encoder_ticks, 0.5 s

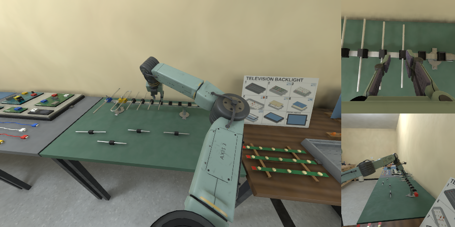R joints 20 107 -81 85 -99 84 57, 841 252 149, 49 9 -87, 17 -98 0, 38. Torso joints 612. Base. Camera 240 21 506, 77 19 -61, 24 -97 0
2275,3261,1129,3021,923,3006,2701,38,612,0,0,2048

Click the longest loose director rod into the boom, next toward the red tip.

2242,3253,1169,3068,973,2979,2563,38,612,0,0,2048
